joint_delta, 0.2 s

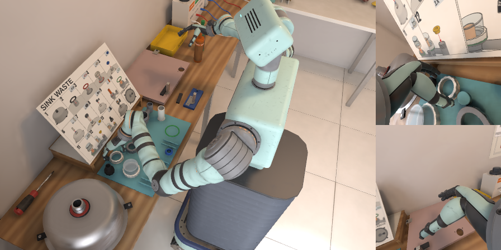R joints -17 59 28 127 74 -55 92, 422 -404 1057, 52 63 -57, 77 -64 0, 81, tips 13 -10 103, 18 89 104, 3 90 105. L joints 35 11 -35 82 35 -128 137, 503 142 801, 0 -1 -100, -57 -82 0, 65, tips 13 -1 105, 20 -78 106, 6 -78 105. Torso joints 286. Base. Camera 30 681 1839, 19 -61 -77, -93 -37 6

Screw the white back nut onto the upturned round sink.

R500500500500500500499500t500500500i500500500 L501504482472485543497501t500500500i500500500m500500500 B500500500
